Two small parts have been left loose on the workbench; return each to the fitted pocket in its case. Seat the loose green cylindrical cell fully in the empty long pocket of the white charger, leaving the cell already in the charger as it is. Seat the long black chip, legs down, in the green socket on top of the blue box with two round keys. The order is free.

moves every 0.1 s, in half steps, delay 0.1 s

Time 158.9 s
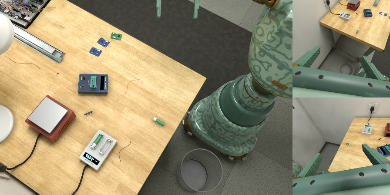C567 R535675395500550414400502501110e578698473 L615672289425567498516521596110e720666274

hold
R492504492
R478514481
R459526466
R443534451500500500490
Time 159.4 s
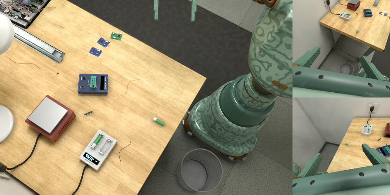C567 R532677393500550414400502501110e576698472 L615672289425567498516521596110e720666274

R429542439
R421550433501500502487
R418554429502502501500
R416556428502504499488
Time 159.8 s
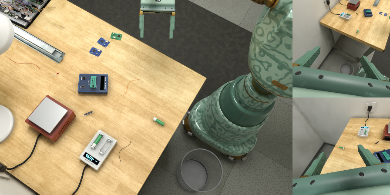C567 R516687380501550414400502500087e565697467 L615672289426567498516521596110e720666274

R412558429508516498500
R411560431517530493487
R409562434521542492500e443482451
R409564434523550492488e443482445
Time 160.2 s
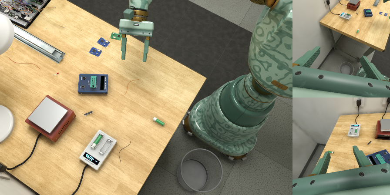C567 R498699365492557419401506514062e552693459 L615672289426567498516521596110e720666274

R410564436521552492500e446482438
R410564438519554493487e446484426
R413566441515554496500e458500414
R414572443514556498500e470518398
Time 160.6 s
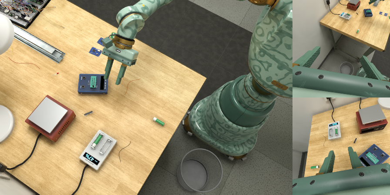C567 R476716350467571438416508554037e538690441 L615672289426567498516521596110e719666274

R418576444512556499500e478520390
R425580448513554501500e482508389
R438578457509550504500e488502397
R454572469507544504500e495498414
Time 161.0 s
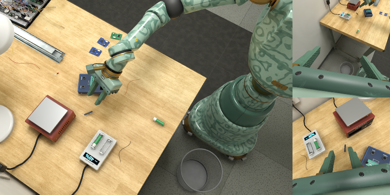C567 R461731341450576458439504579037e534692424 L615672289426567498516521596110e719666274

R472558483504532505500e496494439
R485542492501518504500e497494466
R495526497501508502500e500498484
hold
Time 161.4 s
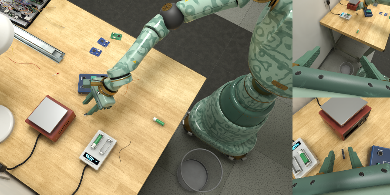C567 R456743338441576471456500590037e532691410 L615672289426567498516521596110e720666274

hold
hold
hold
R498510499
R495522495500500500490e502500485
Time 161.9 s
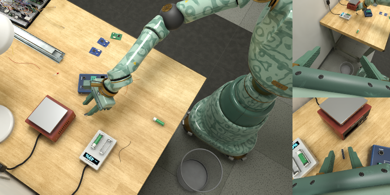C567 R456743338441576471456500590037e532691409 L615672289426567498516521596110e720666274

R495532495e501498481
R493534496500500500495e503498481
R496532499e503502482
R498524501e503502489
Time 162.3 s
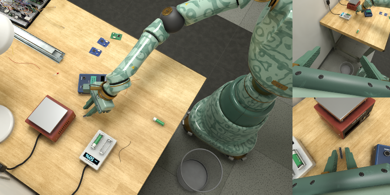C567 R454751337441576472456500590022e533692405 L615672289426567498516521596110e719666274

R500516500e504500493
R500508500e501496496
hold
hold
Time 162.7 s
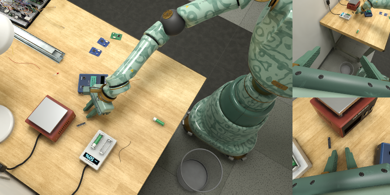C567 R454754336441576471456500590022e533691403 L615672289426567498516521596110e720666274

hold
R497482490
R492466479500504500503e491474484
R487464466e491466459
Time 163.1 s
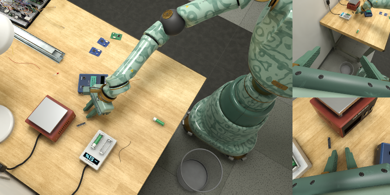C567 R454753336441576472456500590022e533691403 L615672289426567498516521596110e720666274

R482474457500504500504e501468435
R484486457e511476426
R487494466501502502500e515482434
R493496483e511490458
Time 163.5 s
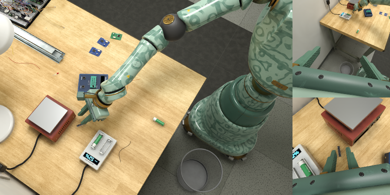C567 R450747327441576473459500591026e533684388 L615672289426567498516521596110e719666274

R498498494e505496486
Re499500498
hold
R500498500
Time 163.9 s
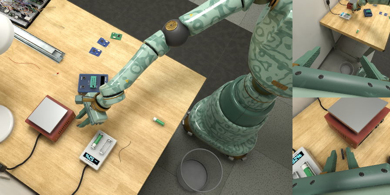C567 R449747325440575473459500591026e534683386 L615672289426567498516521596110e719666274

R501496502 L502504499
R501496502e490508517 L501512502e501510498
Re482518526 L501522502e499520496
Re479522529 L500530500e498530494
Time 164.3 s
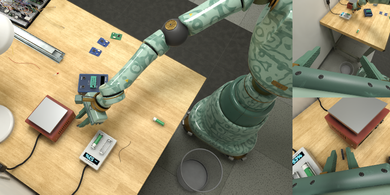C567 R449747325440575473459500591026e533684387 L615673289425567498516521596110e720667274

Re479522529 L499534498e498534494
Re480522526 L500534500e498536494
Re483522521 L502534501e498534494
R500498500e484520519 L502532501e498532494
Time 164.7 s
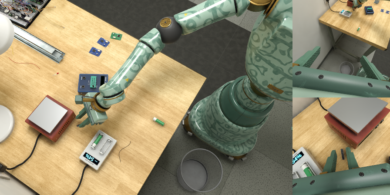C567 R449747326440575474459499591026e529689393 L615680289426567498516521596110e719674273

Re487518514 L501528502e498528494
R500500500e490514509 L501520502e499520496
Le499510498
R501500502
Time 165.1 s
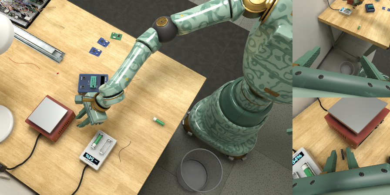C567 R449747325440575473459500591026e526692396 L615687289425567498516521596110e719680272

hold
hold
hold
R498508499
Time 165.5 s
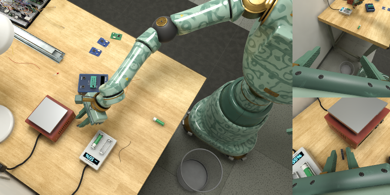C567 R449747325440575473459500591026e526692396 L615687289425567498516521596110e719680272

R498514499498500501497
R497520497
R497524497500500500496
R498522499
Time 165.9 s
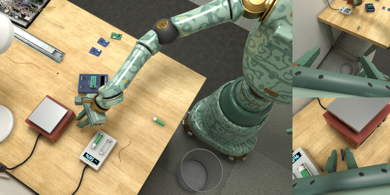C567 R448751325440575473459500591020e527694395 L615687289426567498516521596110e719680272

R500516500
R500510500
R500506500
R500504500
